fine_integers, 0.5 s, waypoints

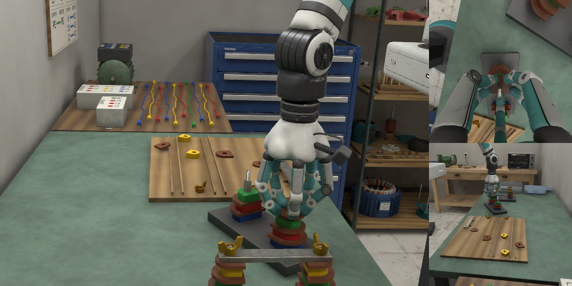R 462 299 95, -1 1 -100, 89 -45 -1, 30, tips 0 -21 145, 21 -7 146, 16 20 146, -14 18 146, -26 -10 146. Base. Camera 671 1071 451, -9 -95 -31, -100 9 4
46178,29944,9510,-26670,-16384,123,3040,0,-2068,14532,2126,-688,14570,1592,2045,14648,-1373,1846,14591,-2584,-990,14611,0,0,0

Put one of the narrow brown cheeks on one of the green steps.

46151,29939,9291,-26665,-16380,112,5680,0,-3532,14639,3436,-1141,14674,2174,2988,14656,-2143,2904,14613,-3457,-1094,14612,-2,1,-1
